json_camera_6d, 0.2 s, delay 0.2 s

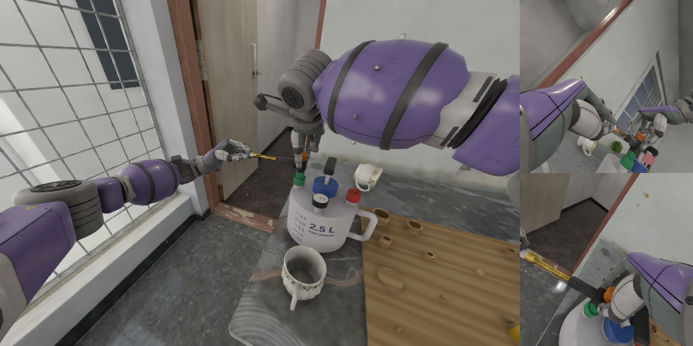R 108 -31 469, 1 85 52, 45 -47 76, 18, tips 14 31 123, 23 63 125, 6 64 124, -10 43 55. L -37 -56 531, 90 21 -38, -37 83 -41, 0, tips 16 -44 123, 24 -51 125, 6 -48 124, -10 -41 62. Base. Head 25 32. Camera 441, 0 -85 -53
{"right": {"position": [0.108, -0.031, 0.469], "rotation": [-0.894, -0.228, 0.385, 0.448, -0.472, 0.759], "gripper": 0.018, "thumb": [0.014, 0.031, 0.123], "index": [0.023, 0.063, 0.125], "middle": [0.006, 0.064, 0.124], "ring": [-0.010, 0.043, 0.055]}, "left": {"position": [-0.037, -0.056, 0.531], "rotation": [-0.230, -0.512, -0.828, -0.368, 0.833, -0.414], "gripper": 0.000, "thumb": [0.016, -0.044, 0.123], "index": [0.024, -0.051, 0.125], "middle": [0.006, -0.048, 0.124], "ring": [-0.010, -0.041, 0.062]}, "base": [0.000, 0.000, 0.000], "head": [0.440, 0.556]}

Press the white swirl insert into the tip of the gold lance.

{"right": {"position": [0.102, -0.031, 0.470], "rotation": [-0.900, -0.230, 0.371, 0.436, -0.475, 0.764], "gripper": 0.003, "thumb": [0.018, 0.063, 0.109], "index": [0.021, 0.048, 0.119], "middle": [0.006, 0.049, 0.117], "ring": [-0.010, 0.043, 0.055]}, "left": {"position": [-0.031, -0.054, 0.528], "rotation": [-0.236, -0.512, -0.826, -0.375, 0.832, -0.409], "gripper": 0.000, "thumb": [0.016, -0.048, 0.122], "index": [0.023, -0.048, 0.124], "middle": [0.006, -0.046, 0.124], "ring": [-0.010, -0.041, 0.062]}, "base": [0.000, 0.000, 0.000], "head": [0.438, 0.557]}
